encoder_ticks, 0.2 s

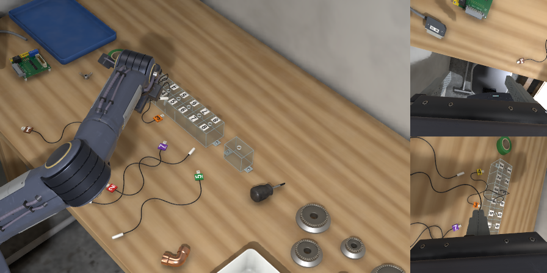R joints 38 36 58 83 -42 54 -81, 601 -218 124, 43 30 -85, 86 14 49, 0. L joints -28 12 -13 97 -17 77 20, 409 180 150, 0 0 -100, 0 -100 0, 110. Torso joints 372. Camera -227 -1017 1191, 55 41 -72, 61 -79 2
2482,2460,2709,2987,1567,2668,1121,0,1734,2184,1905,3156,1852,2923,2276,110,372

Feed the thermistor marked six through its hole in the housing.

2511,2459,2702,2985,1618,2585,1238,1,1734,2184,1905,3156,1852,2923,2276,110,372
